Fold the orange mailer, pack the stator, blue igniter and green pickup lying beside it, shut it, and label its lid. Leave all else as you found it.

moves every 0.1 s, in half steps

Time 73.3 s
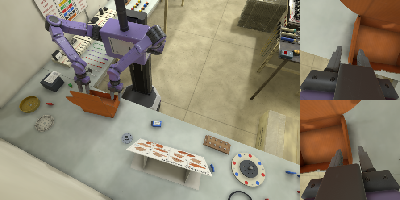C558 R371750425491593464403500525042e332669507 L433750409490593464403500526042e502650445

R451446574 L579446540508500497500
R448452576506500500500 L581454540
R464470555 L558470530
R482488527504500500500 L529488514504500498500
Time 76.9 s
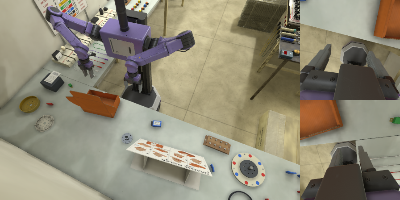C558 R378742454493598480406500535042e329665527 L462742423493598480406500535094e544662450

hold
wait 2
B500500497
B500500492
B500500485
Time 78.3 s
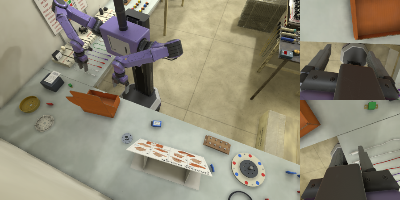C558 R363742474489598483417500556042e333665555 L438742424488598483417500555094e524662431

B498500435
B498500431
B498500427
L498500500 B498500423
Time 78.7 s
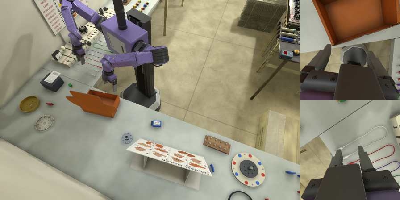C558 R355742494485598485430500571042e341666580 L418742430485598485429500571094e504662420

B498500420
B498500418
L500500500500502500500 B498500416
B498500414
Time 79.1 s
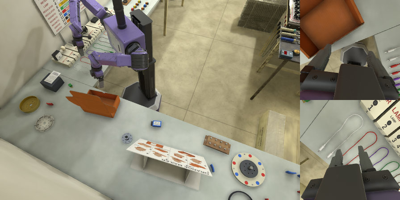C558 R350742519482598489449500586042e357666605 L395742442482598489449500586094e477662412

B498500413
B497500412
B497500411
B498500411
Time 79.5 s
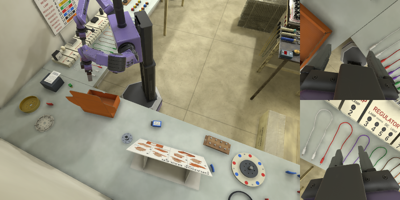C558 R351742546480598494472500596042e380666628 L376742460480598494473500596094e447662410

B498500412
L500500500 B498500413
B498500415
B498500417
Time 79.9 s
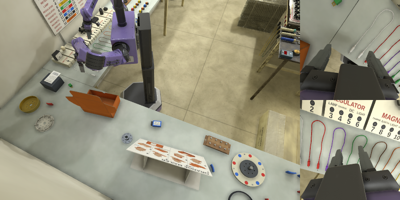C558 R359742572479598499497500600042e408666644 L361742482479598500498500600094e417662416

B497500420
B497500422
B498500426
B499500430
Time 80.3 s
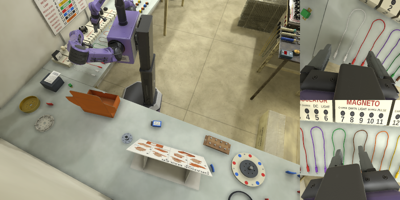C558 R372742593480598504520500598042e436666652 L354742505479598504521500598094e393662428

B498500434
B498500438
B498500443
B499500448
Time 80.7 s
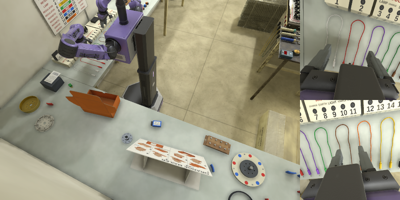C558 R386742607481598508538500593042e460666653 L352742524481598508538500592094e376662441

L500500498 B499500454
B499500459
R498500498 B499500465
L502500498500498500500 B499500471
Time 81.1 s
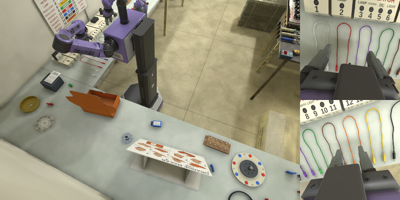C558 R396742615482598510549500587042e475665652 L352742537482598510550500587094e366662451

B499500478
L500500498 B499500484
B500500490
hold
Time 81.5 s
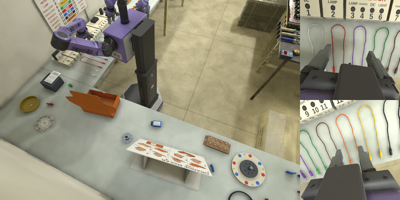C558 R401742618482598511554500584042e482665651 L353742542482598511553500585094e362662456

B497500500
B492500501
R502500498 B487500500
B482500499
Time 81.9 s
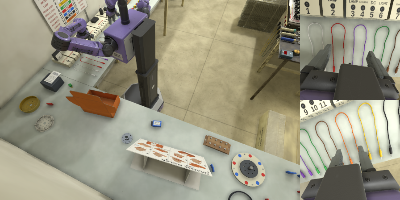C558 R403742616483598511554500584042e484665649 L355742541482598511553500585094e365662455

B477500498
B472500498
B467500498
B463500498
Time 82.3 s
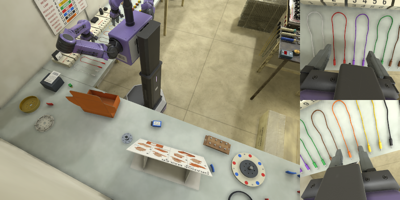C558 R413742611483598511554500584042e494665643 L364742535483598511553500585094e374662449

B458500498
B454500498
B450500497
B446500497
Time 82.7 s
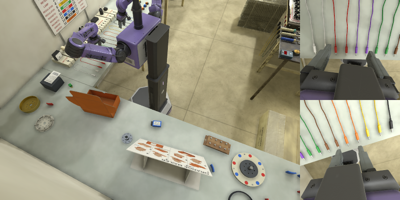C558 R429742600483598511554500584042e510665633 L381742525482598511554500584094e390662439

B442500497
B439500498
B436500497
B433500497
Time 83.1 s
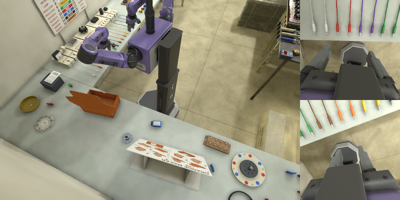C558 R451742587483598511555500584042e533665618 L402742512483598511555500584094e411662426

B431500497
B429500497
B427500497
B425500497
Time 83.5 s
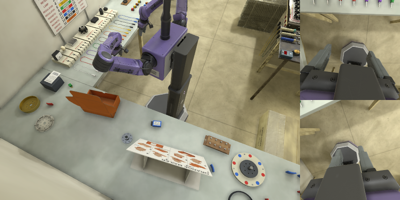C558 R477742571483598511556500583042e559665602 L427742496483598512555500583094e435662410

B424500497
B423500497
B423501497
B422501497
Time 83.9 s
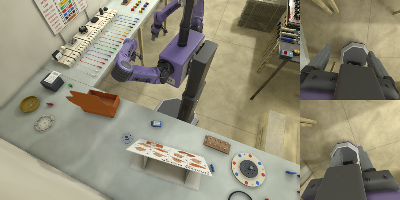C558 R505742553483598512556500583042e587665584 L454742479483598512556500583094e461662393

B423500498
B424500499
B425500497
R498500500 B425500497
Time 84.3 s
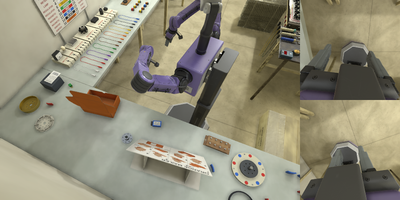C558 R532742535483598512557500582042e614665565 L481742462483598512557500582094e488662376

B427500497
B430500497
B432500497
B434500498
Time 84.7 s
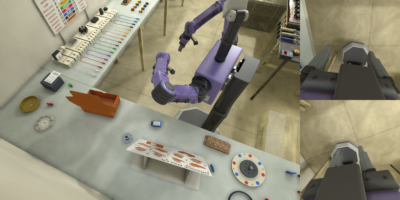C558 R558742519483598512557500582042e640665548 L506742445483598512557500582094e512662359

B437500497
B441500497
B444500497
B447500498
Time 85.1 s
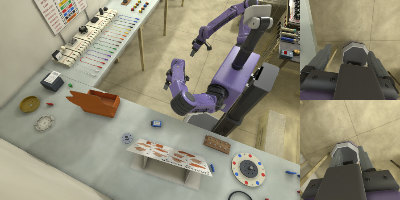C558 R579742504483598512558500581042e661665533 L527742431483598512558500582094e532662345

B451500498
B456500498
B460500498
B465500499
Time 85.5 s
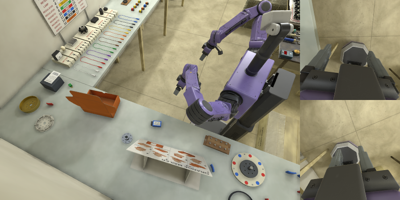C558 R595742493483598512559500581042e678665522 L543742421483598512558500581094e547662335

B470500499
B474500499
B479500499
B484500500
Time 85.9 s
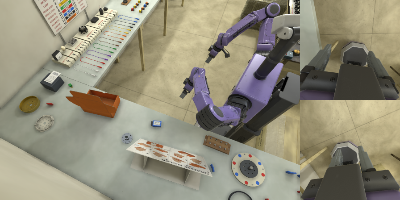C558 R605742487483598512559500581042e687665515 L552742414483598512558500581094e556662328

B490500500
B495500501
B498500504
B498500512
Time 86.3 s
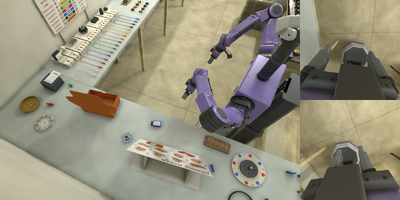C558 R607742485483598512559500581042e690665513 L555742413483598512558500581094e559662327

B496500524
L502498496 B493500536
R500498496 B491500546
B489500555
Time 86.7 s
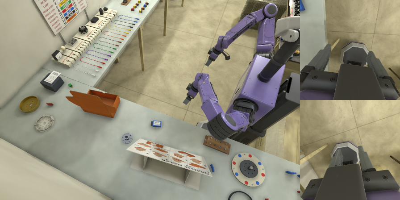C558 R601742479482598510551500586042e680665514 L555742402482598510551500586094e568662316

L500500498 B488500563
B487499570
L500500498 B486499575
R500500498 B485499579
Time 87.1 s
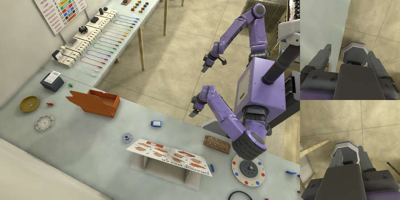C558 R590742463480598507533500594042e661665513 L560742378480598507532500595094e590662296

R500498498500498500500 B484499580
B484499581
R502500500 B485499579
B486499577
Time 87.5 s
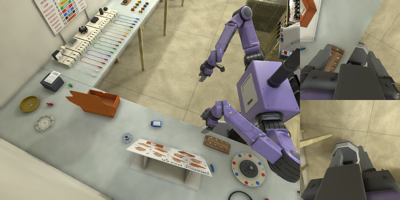C558 R581742441479598502509500600042e638665507 L573742352479598502509500600094e621662280

B486499572
B487499565
B489499557
B491500548
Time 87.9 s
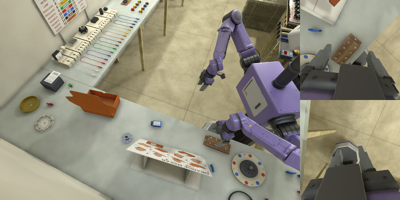C558 R579742422479598498489500599042e621665498 L588742333479598498490500599094e648662272

R498500502 L498500502 B493500538
B495500527
R498500504500502500500 L498500502 B497500516
R500500504 L498500502
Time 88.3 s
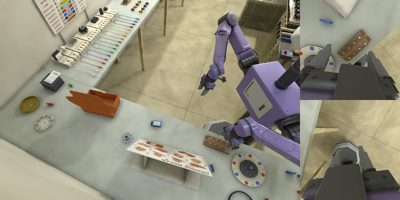C558 R578742414480598496481500598042e614665493 L595742326479598496481500598094e661662270

hold
hold
hold
hold
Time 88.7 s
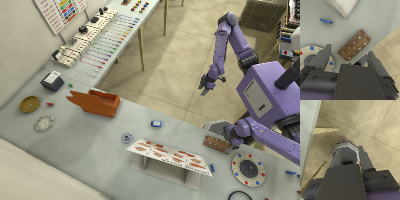C558 R578742415480598496481500598042e615665493 L595742326479598496481500598094e661662270

hold
L508502443500480500500e531554456
L516506389500460500500e562616417
L529508347500446500500e589676401
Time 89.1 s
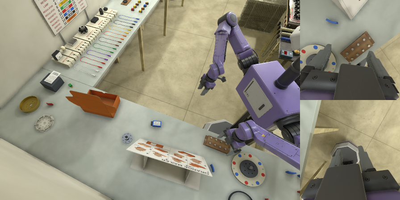C558 R578742415480598496482501598042e615665494 L596742319480598494471500596094e665670264

L540506339500442500500e594704423
L552504344500442500500e593722455
L561502351498442500500e590702491
L569502354498442498500e588662518
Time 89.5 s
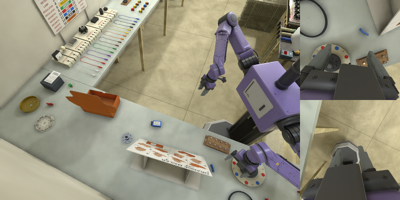C558 R578742414480598496481500598042e615665494 L604743291482598490440498580094e682709253

L575502348496440496500
L573500344496440498500
L569500346496440498500e569542531
L565500347498440498500e560510524
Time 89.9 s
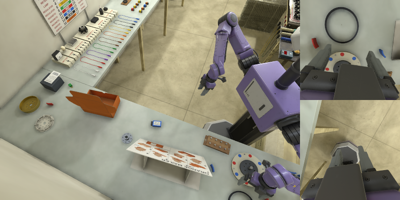C558 R578742414480598496481500598042e615665493 L616743264488598484416498554094e697726259

L561500347498440496500e545490515
L559498345498442498500e533486510
L556498343498442498500e518488505
L556500343498442500500e502494500
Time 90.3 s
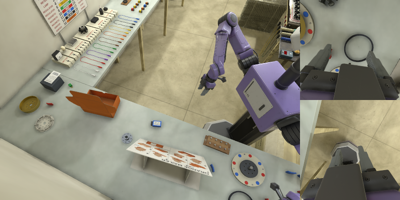C558 R578742415480598496481500598042e615665493 L626743236495598481402500521094e704724261

L557502345498444500500e490496495
L555514349498448500500e481500491
L552534358498456498500e477504492
L543570378498470498500
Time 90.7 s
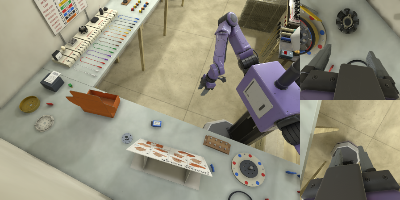C558 R578742415480598496481500598042e615665493 L636746210502598481401500488094e701724260

L535598405
L522582442
L510542473
hold
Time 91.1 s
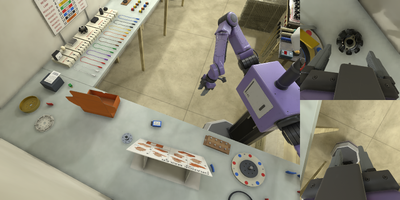C558 R578742414480598496481500598042e615665493 L640759197504598481402501482094e699727260

hold
hold
L502526494498498502500
L505550488
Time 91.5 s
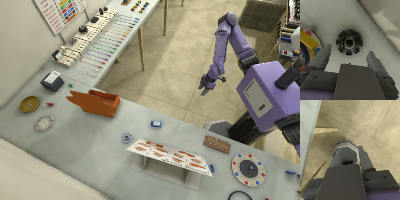C558 R578742415480598496482500598042e615665493 L640760197504598480402500482094e700728261

L507568485e501524508
L505566486e498522506
L503558488e496518504
L501544490
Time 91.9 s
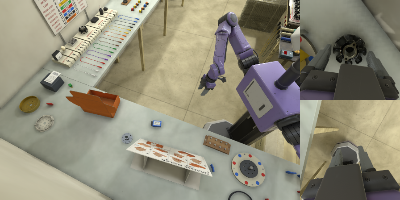C558 R578742414480598496482500598042e615665493 L641772194504598480402500481094e700731262

L502526494
hold
hold
hold
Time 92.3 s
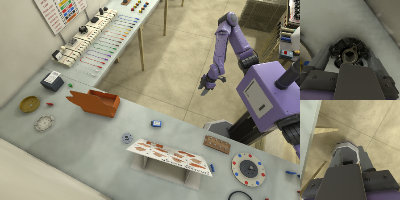C558 R578742415480598496482500598042e615665493 L641775193503598479402500481094e700732262

L500498502500500500480
hold
hold
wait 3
L497450512
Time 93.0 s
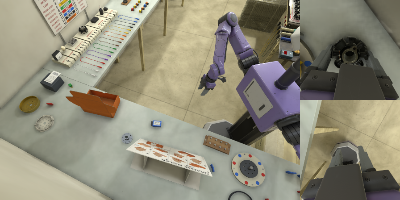C558 R578742414480598496482500598042e615665493 L641775193503598479402500481086e700732262

L494400525500502500500e501478492
L487360541500508500500e501470490
L482356555500516500500e501468490
L474376578500526498500e506472494
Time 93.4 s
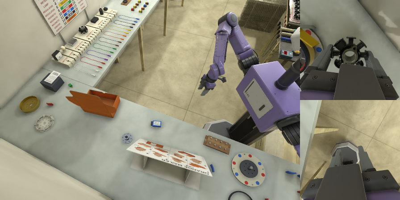C558 R578742414480598496482500598042e615665493 L640756200502598479401499485086e701728261

L463404599500536498500
L457444620500546498500
L452472632500550500500
L448492642502554500500e517506509
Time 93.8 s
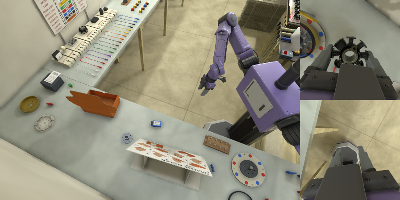C558 R578742414480598496482500598042e615665493 L633743219497598478401500511086e703726262

L449496644502554500500e504502504
L447498646502554500500e500502500
L449498644502554500500e494494494
L447500646502554500500e481488487
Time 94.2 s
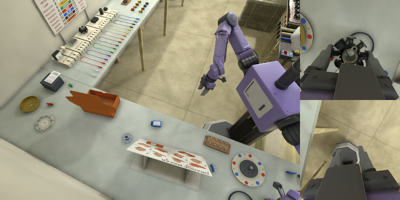C558 R578742414480598496482500598042e615665493 L623743244491598480409500542086e704726262

L445500645502554500500e468478480
L441498645500556500500e454468473
L436498641500556500500
L434498641500556500500
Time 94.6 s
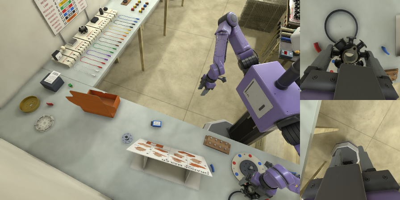C558 R578742414480598496482500598042e615665493 L613743270485598484428501570086e696721258

L432498639502554500500
L434498639502554500500
L438498641502552500500
L447496644500552502500
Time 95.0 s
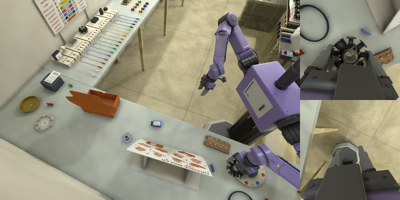C558 R578742414480598496482500598042e615665493 L602743294482598490455501589086e680704253

L455496648502548502500
L467492649502538502500
L477490642502528502500
L488490601
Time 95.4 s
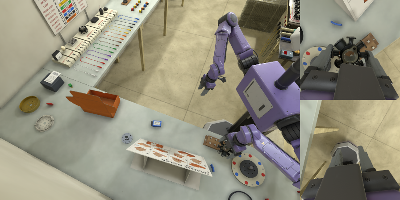C558 R578742414480598496482500598042e615665493 L595742320480598494478501597086e659685258

hold
L499496514502502500500
hold
hold
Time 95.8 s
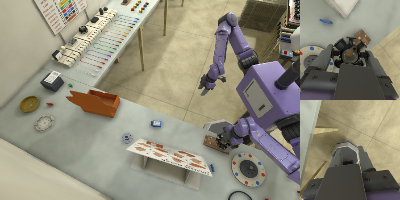C558 R578742414480598496482500598042e615665493 L594742326480598496481500598086e654681261

hold
B501500494
B502500485
B503500472
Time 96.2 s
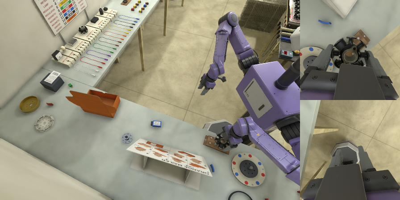C558 R578742416480598496483500599042e616665494 L593742328480598496483500598086e652681261

R500500502 B505500461
B507500450
L498498504 B508500442
B508499434
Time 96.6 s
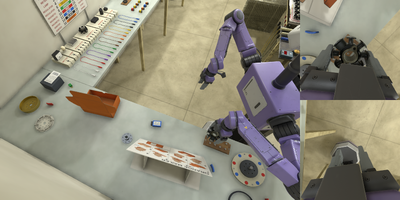C558 R580742429479598499497500600042e629665502 L583742340479598499496500600086e632681266

R500500502 B509499428
B510499423
R502500502 B510499421
L500498502 B510499419
